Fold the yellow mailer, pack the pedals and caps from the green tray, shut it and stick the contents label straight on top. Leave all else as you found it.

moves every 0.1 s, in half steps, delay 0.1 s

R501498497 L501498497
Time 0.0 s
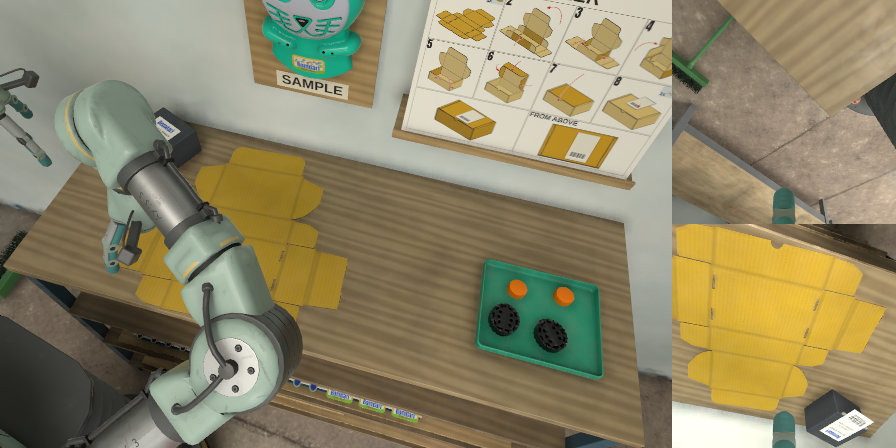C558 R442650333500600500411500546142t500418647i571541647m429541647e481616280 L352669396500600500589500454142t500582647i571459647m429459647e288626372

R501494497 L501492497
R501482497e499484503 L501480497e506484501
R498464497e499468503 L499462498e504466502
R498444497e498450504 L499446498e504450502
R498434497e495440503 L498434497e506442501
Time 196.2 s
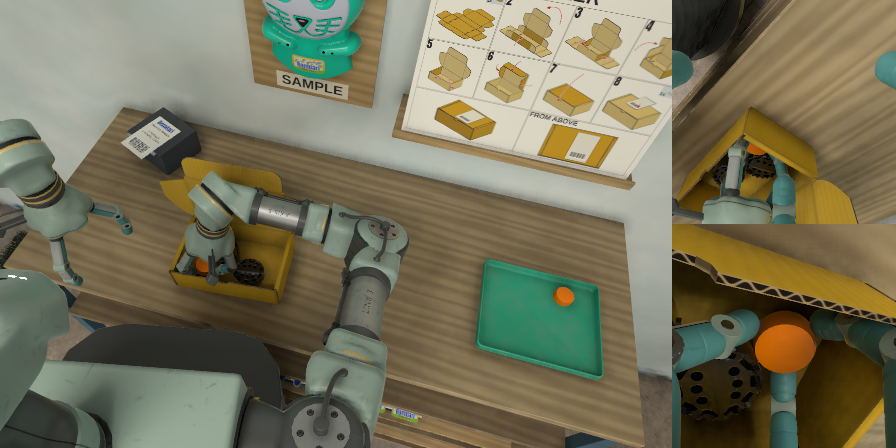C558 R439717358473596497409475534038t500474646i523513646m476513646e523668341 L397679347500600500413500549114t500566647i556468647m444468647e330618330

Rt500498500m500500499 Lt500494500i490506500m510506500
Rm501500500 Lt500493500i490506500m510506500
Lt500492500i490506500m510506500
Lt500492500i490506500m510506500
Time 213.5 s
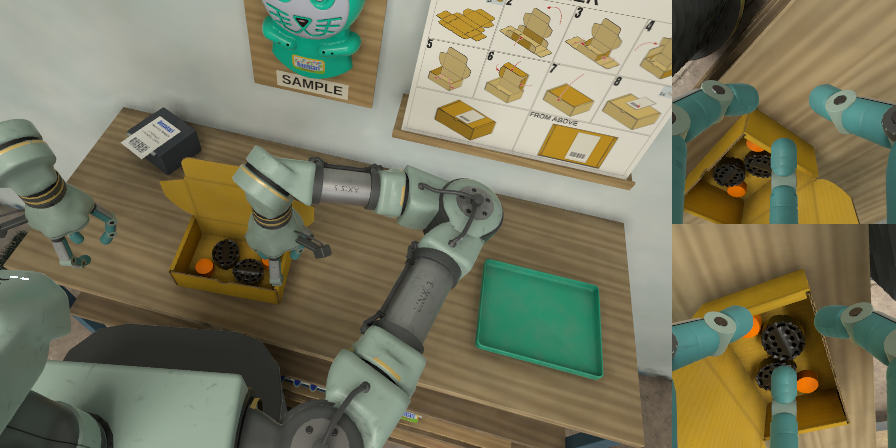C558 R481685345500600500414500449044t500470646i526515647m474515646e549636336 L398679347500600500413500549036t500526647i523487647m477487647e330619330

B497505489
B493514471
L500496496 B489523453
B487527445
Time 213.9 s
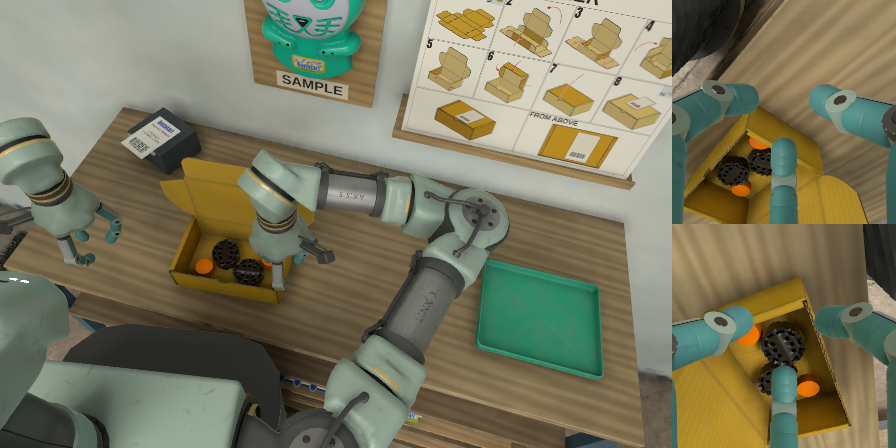C558 R483686342500600500411500453044t500470646i526515647m474515646e550636332 L400679348500600500416500554036t500526647i523487647m477487647e330619333

B488526448
B491519460
B495509480
hold
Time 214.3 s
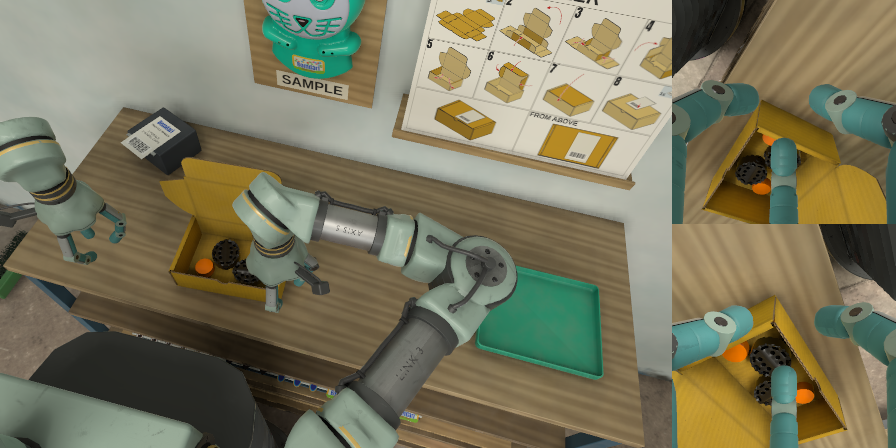C558 R482685332501600500406501465044t500470646i526515647m474515646e550636311 L402679349501600500423500564036t500526647i523487647m477487647e333618345

hold
hold
hold
hold
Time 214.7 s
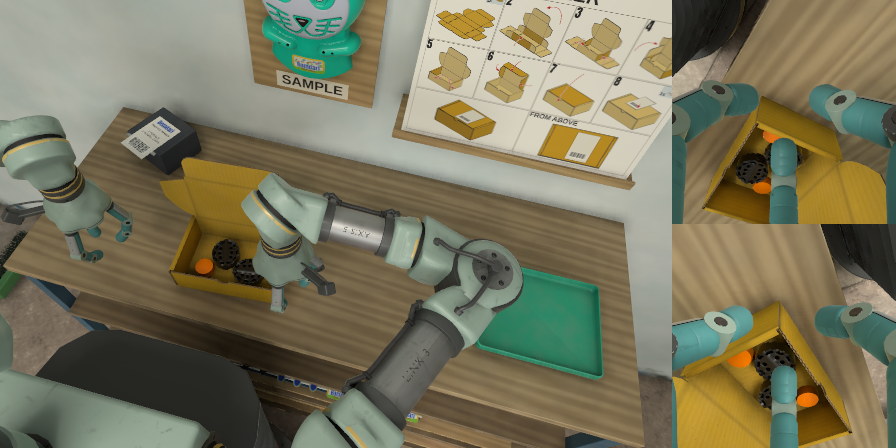C558 R484685332500600500406500465044t500470646i526515647m474515646e550636312 L404679349500600500423500564036t500526647i523487647m477487647e333618345

hold
hold
hold
hold
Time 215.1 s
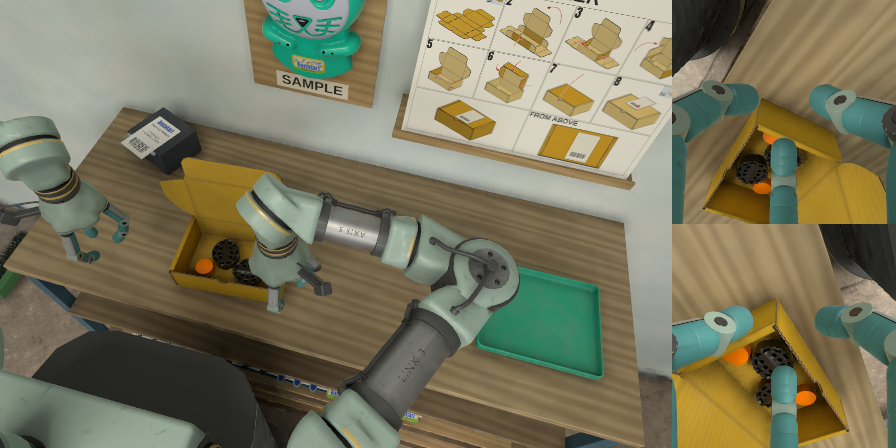C558 R484685332500600500406500465044t500470646i526515647m474515646e550636312 L403679349500600500423500564036t500526647i523487647m477487647e333618345

hold
hold
R514484515503472501500t500503500i497498500m503498500 L512492511502528499500
R529470534504444502500t500503499i495497498m505497498 L527486528503556498500
R541456550507424503500t500513495i482490492m517490492 L539480539505578497500
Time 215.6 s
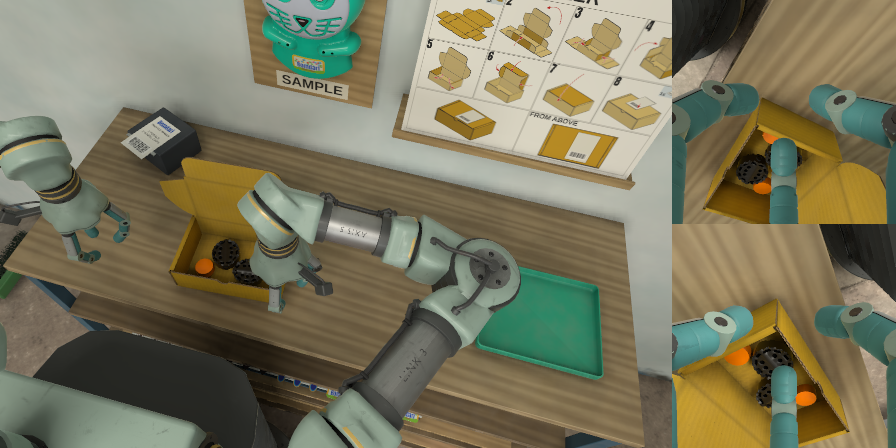C558 R484685333500600500407500462043t500470646i525515647m475515647e550636312 L403679350500600500425500566036t500526647i523487647m477487647e333618345

R543456553507420503500t500502500i496498499m504498499 L541480543507580496500
R543456553507418503500t500510497i488493495m512493495 L540480541507582496500
R539456551509418504500t500495503i509505504m492505504 L536480541507582493500
R529462546513418506500 L526480538508582490500
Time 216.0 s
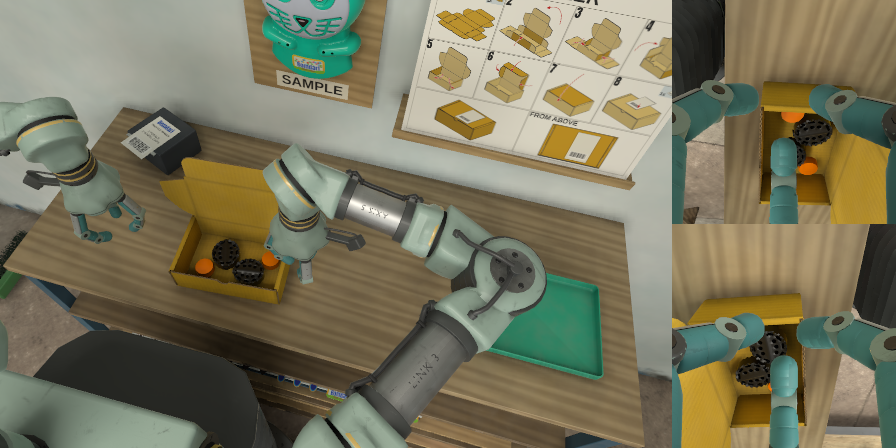C558 R492677344497600503440501420018t500480644i513508642m487508642e555625306 L411675358504600503470499595036t500526647i523487647m477487647e339614348

R518470540515420509500 L516480537510580486500
R509478537516420511500 L508480535514578484500
R506480536519420512500m498501501 L505480537514578481500
R506482536519420512500 L505480537514578481500
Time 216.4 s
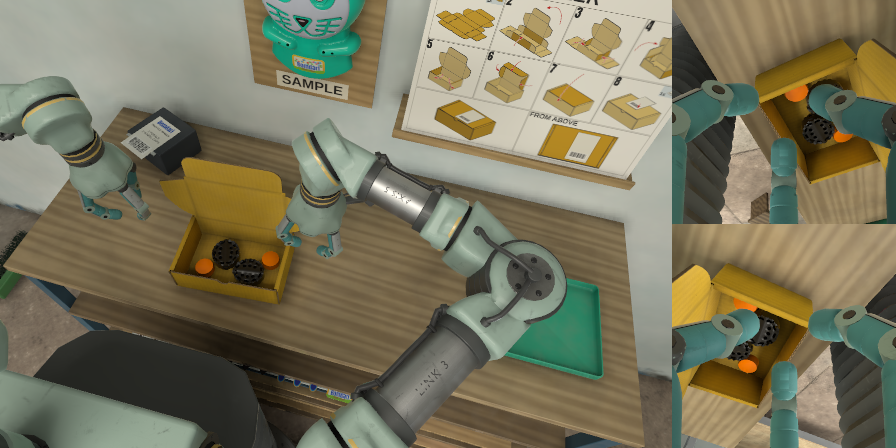C558 R495672350490599508478505403036t500474646i523513646m478513646e557623304 L414673364512599504512494599036t500526647i523487647m477487647e338614347

R508482535519422512500 L505480537513580483500
R509482537517422513500 L506482536513580483500
R507482538519422514500 L507482538513580483500
R505490549519420514500 L513490546513578480500
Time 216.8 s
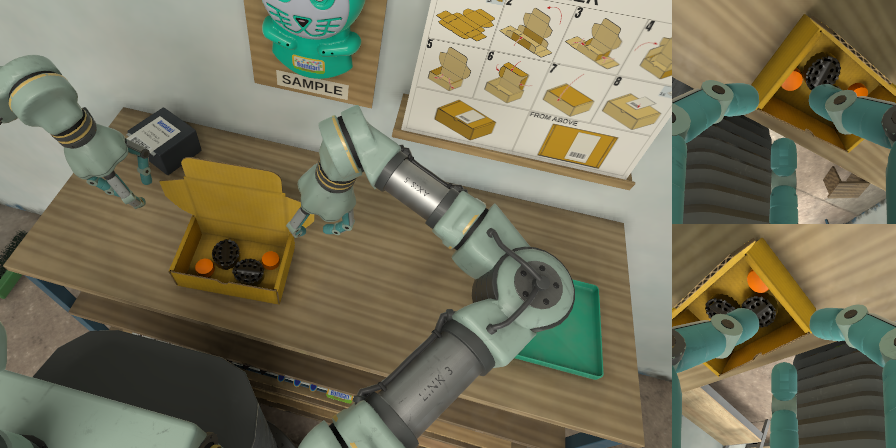C558 R496669357478597511524516404037t500474647i523513646m477513647e558624302 L415669371525597503555484582036t500526647i523487647m477487647e335616345

R499498558517422513500 L521498555514576481500e522512517
R496508561515434509500 L525508555511564484500
R495512555514450508500 L524512549510550489500
R495510534509470506500 L516508530506530494500
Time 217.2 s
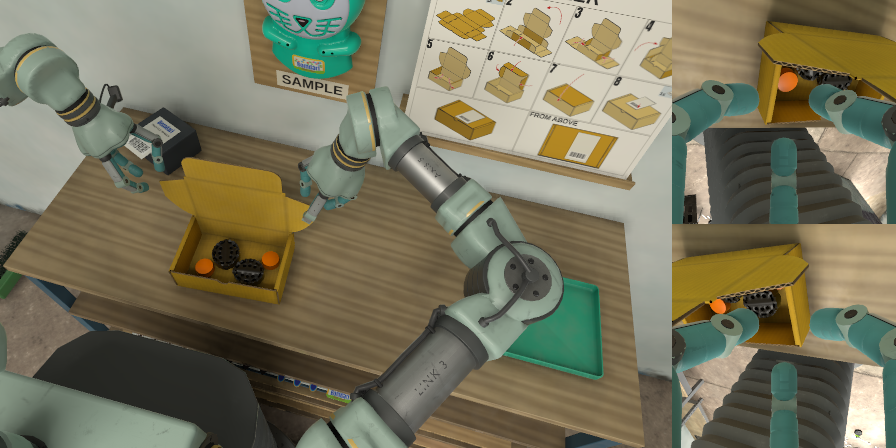C558 R496669367466594507562528427037t500474647i523513646m477513647e555625305 L419669380535594496583471548036t500526647i523487647m477487647e337618347

R497502514
L502498499
R500496496502500499500
hold
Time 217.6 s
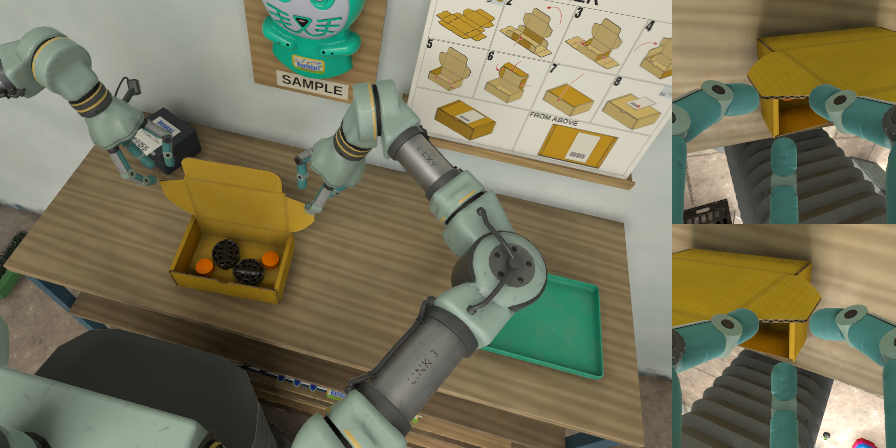C558 R495670372462592506571533437037t500474647i523513646m477513647e553626308 L421670384537593493588468536036t500526647i523487647m477487647e340619349

hold
hold
hold
R499496498 L501498497
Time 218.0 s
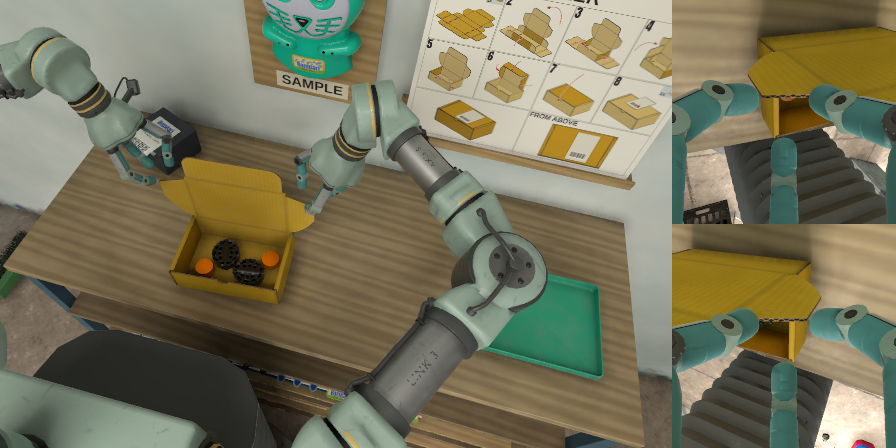C558 R495670372463593506571533437037t500474647i523513646m477513647e553626308 L421670385537593494588468536036t500526647i523487647m477487647e340619349

hold
hold
hold
R490522499t500504500i497498500m504498500 L510520496500498500500t500496500i496502500m503502500
R481544500500498500500t500505500m504497500 L517544494t500495500i495502500m504502500
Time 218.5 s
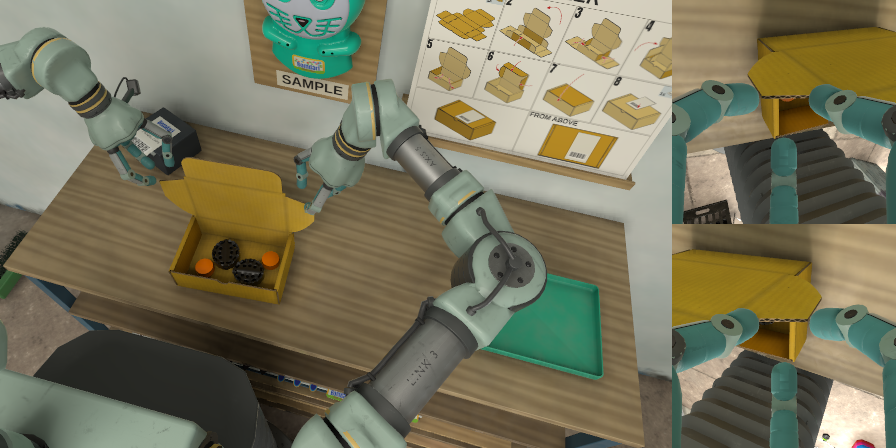C558 R495670372463593506571533437037t500474647i523513646m477513647e553626308 L421670385537593494588468536036t500526647i523487647m477487647e340619349

R473564503t500505500i496498500m504497500 L525562491500496500500t500495500m504502500
R474560504500498500500t500501500i499499500m501499500 L524560492t500496498i495503498m505503498
R482540502500498500500t500506497i492495497m509495496 L517540494t500489495i486508493m514508493
Rt500501500i498499500m501499500 Lt500500501i499500500m501501500
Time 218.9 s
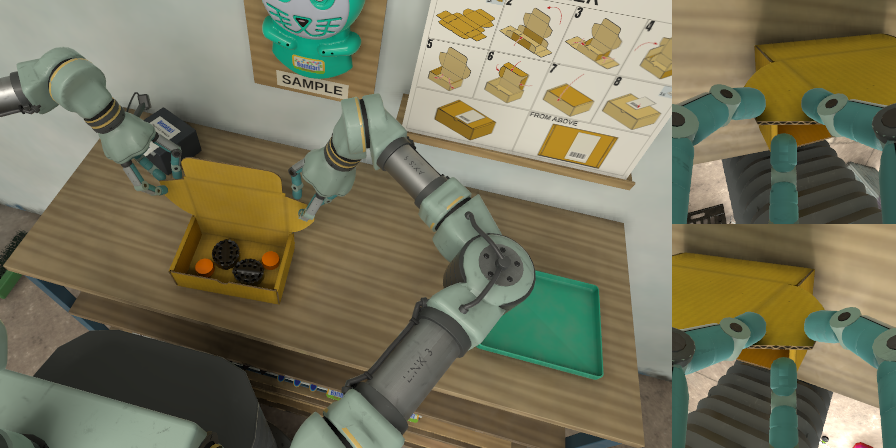C558 R491681373463593505572532438028t500479646i520511646m481511647e551632311 L425681384537593494587468538024t500520646i517490646m483490646e342625351

Rt500505498i494497497m507496497 Lt500503502i503498502
R500498496t500509496i489494494m511494494
Rt500498501i502501501m498502501
Rm494504503
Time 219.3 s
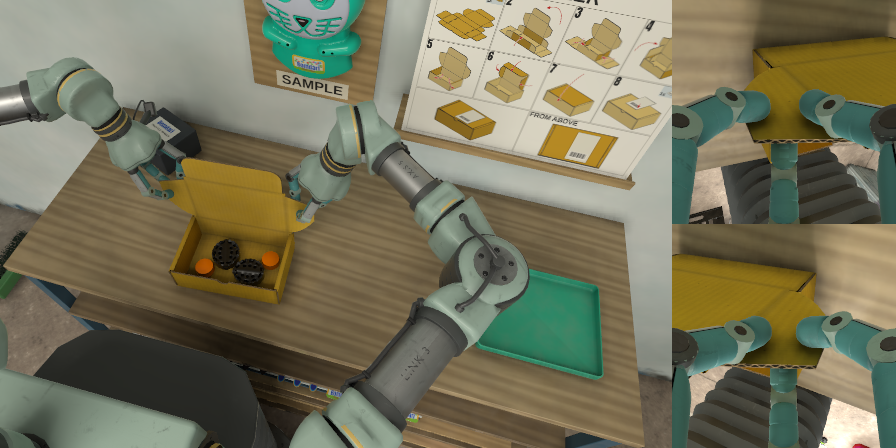C558 R490682373463593505572532438013t500484644i513508643m488507643e551632311 L425682383537593494587468538023t500520647i517490646m484491646e342625351

Ri508505505m491506505
Rt500502501i500500502m500500502 Lt500495500i496503500m503502500
hold
Rt500505500i496498500m505497500 Lt500495500i496503500m504502500
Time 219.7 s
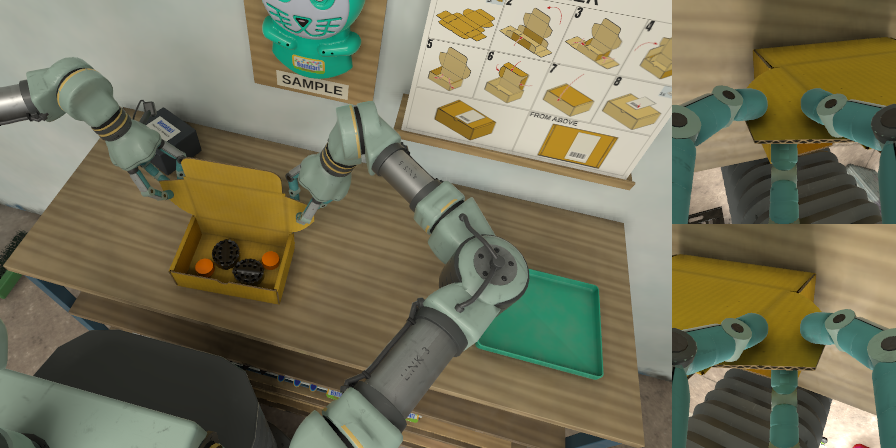C558 R490682373463593505572532438024t500480646i518510647m483510647e551633311 L425682384537593494587468538023t500520647i517490647m483490646e342625351

Rt500505500i495497500m505497500 Lt500495500i495503500m504502500
Rt500505500m505497500 Lt500495500m504502500
Rt500505500i495497500m505497500 Lt500495500i495502500m504502500
Rt500505500i495497500m505497500 Lt500495500i495503500m504502500
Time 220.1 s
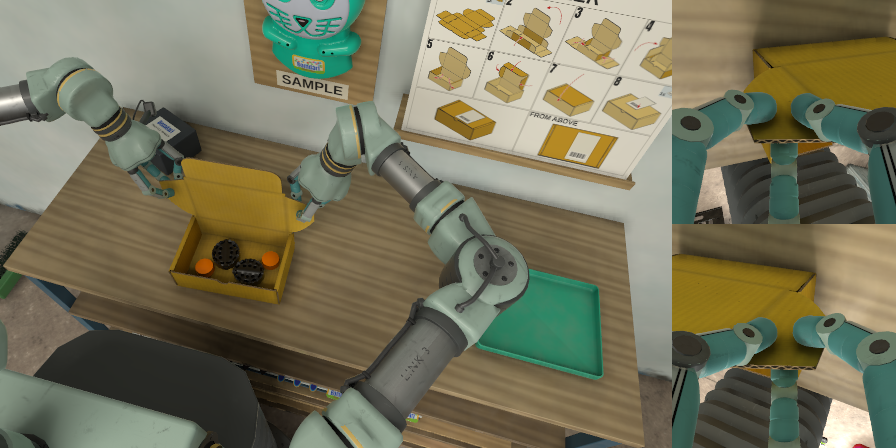C558 R490682373463593505572532438011t500487646i513507647m488507647e551633311 L425682384537593494587468538011t500513647i512493647m488493646e342625351

Rt500505500i495497500m501499499 Lt500495500i495503500m504502500
Rt500499500i495497500 Lt500499500i495503500m499500500
Ri494497500 Lt500497498i496502498m504502498
Rt500506497i493496495m510494495 Lt500492495i490505493m511507493
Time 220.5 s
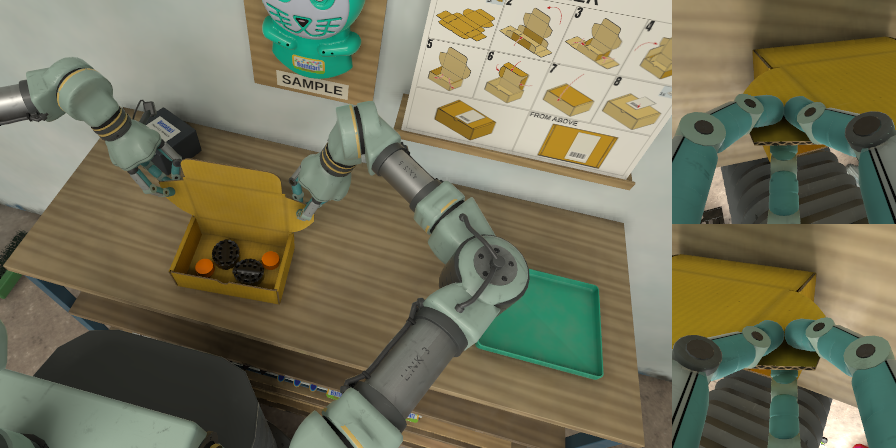C558 R490682373463593505572532438005t500491647i508504647m489506647e551632311 L425682384537593494587468538004t500509647i508496648m490494647e342625351

Rt500513494i487493490m517490491 Lt500486492i484508488m518511488
Rt500517491i482491485m522487486 Lt500485492i482509487m520512487
Ri482491487 Lt500490495i488505493m514508492
R499496491500514500500t500514492 L499496491500484500500i488506492m513507492
